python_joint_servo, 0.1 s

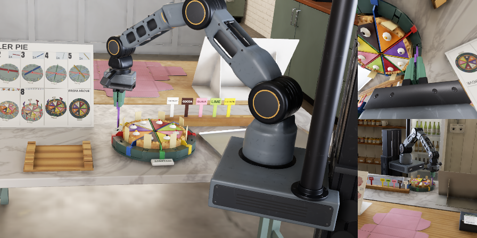R joints 21 45 79 0 56 -116, 570 -197 137, 0 0 -100, 100 9 0, 3. Torso joints 524. Base. Camera 0 1353 721, 21 -91 -36, -96 -26 8
arm.servo_j([0.369, 0.792, 1.371, 0.001, 0.979, -2.027])
arm.gripper.move(0.003)
torso.move(0.524)
base.move(0.000, 0.000, 0.000)

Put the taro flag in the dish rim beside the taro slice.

arm.servo_j([0.370, 0.804, 1.371, 0.001, 0.968, -2.028])
arm.gripper.move(0.000)
